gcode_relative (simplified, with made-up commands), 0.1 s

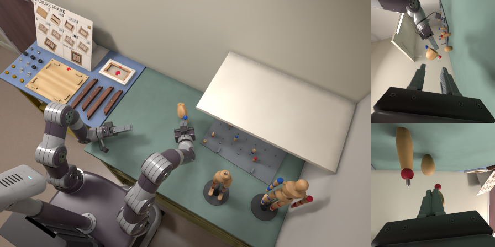R 573 -143 102, 80 52 -31, -57 81 -11, 5. L 406 72 104, 64 -76 7, 34 20 -92, 38. Base. Camera 56 -439 1284, 39 21 -90, 49 -87 0

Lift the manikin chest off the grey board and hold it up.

T1 G91 G1 X-10.2 Y7.8 Z-0.5 A3.8 B2.1 C0.6 S0.0
T2 G91 G1 X0.0 Y0.0 Z0.0 A0.0 B0.0 C0.0 S38.6
